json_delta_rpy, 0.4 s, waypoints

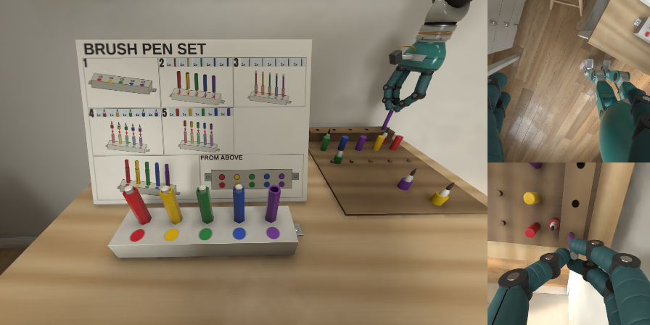R 463 -623 112, 1 0 -100, 97 -23 1, 0, tips 0 -7 146, 12 9 147, -12 5 147. L 313 358 418, 0 -1 -100, 1 -100 1, 126, tips 0 75 145, 12 -74 147, -12 -74 147. Base. Head -24 37. Camera 188 -36 279, 73 -33 -60, -41 -91 0

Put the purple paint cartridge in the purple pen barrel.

{"right": {"position": {"x": -1.3, "y": 7.2, "z": 50.8}, "rotation": {"roll": 0.0, "pitch": -0.1, "yaw": 0.0}, "thumb": {"thumb_x": 0.0, "thumb_y": 3.0, "thumb_z": -1.0}, "index": {"index_x": 0.0, "index_y": -1.4, "index_z": -0.9}, "middle": {"middle_x": 0.0, "middle_y": -2.0, "middle_z": -1.0}}, "left": {"position": {"x": 0.2, "y": -0.1, "z": 0.2}}, "base": {"forward": 0.1, "left": 0.2, "turn_left": 0.0}, "head": {"pan": 0.3, "tilt": -0.1}}
